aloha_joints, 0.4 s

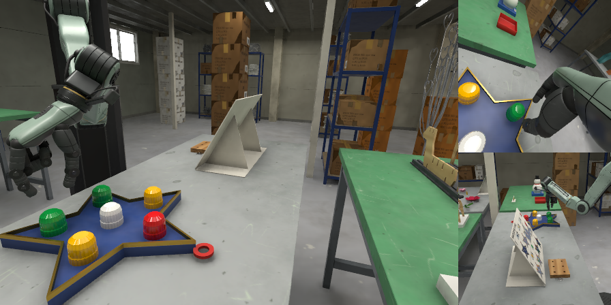R joints -14 25 95 -39 -108 65, 651 20 118, 1 0 -100, 39 -92 0, 27, tips 20 24 149, 20 86 150, 8 54 78, -14 50 69. Torso joints 698. Base. Camera 1209 191 330, -90 34 -28, 35 94 3
[-0.243, 0.433, 1.665, -0.675, -1.892, 1.128, 0.23, 0.020, 0.024, 0.149, 0.020, 0.086, 0.150, 0.008, 0.054, 0.078, -0.014, 0.050, 0.069, 0.698, 0.000, 0.000, 0.000]

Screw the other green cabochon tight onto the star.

[-0.230, 0.331, 1.955, -0.613, -1.903, 0.802, 0.40, 0.019, 0.012, 0.149, 0.020, 0.101, 0.150, 0.008, 0.053, 0.089, -0.013, 0.049, 0.079, 0.697, 0.000, 0.000, 0.000]
